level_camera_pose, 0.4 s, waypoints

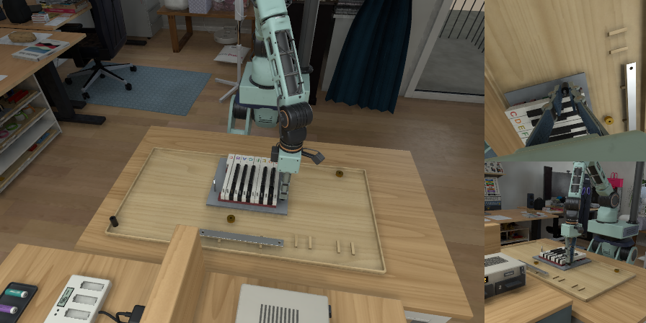R 134 717 647, -1 100 0, -15 0 -99, 17. Base. Camera 779, 0 68 74, 100 0 0
R534679412499600500485500401017 B500500500

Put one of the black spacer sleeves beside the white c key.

R534680412500600500483500401000
